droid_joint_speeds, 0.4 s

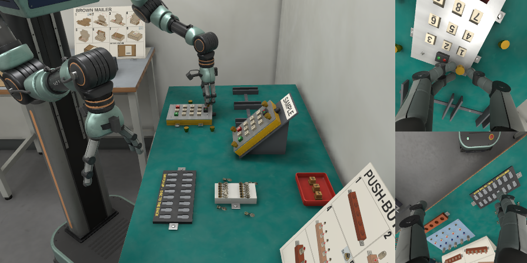R joints 14 -7 100 -7 -114 -91, 476 -203 202, 0 0 -100, 0 100 0, 126, tips 0 -75 146, 12 74 147, -12 74 147. L joints -22 35 101 33 -77 -30, 305 405 56, 0 0 -100, -81 59 0, 19, tips 0 18 145, 12 -17 146, -12 -17 146. Torso joints 889. Base. Camera 1031 -570 679, -53 66 -54, 79 61 -4

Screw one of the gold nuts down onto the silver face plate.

[0.00, 0.00, 0.00, 0.00, 0.00, 0.00, 0.00, 0.000, 0.000, 0.000, 0.000, 0.000, 0.000, 0.000, 0.000, 0.000, 0.00, -0.02, 0.00, -0.02, -0.01, 2.09, 0.85, 0.000, 0.000, 0.000, 0.000, 0.000, 0.000, 0.000, 0.000, 0.000, 0.000, 0.000, 0.000, 0.000]
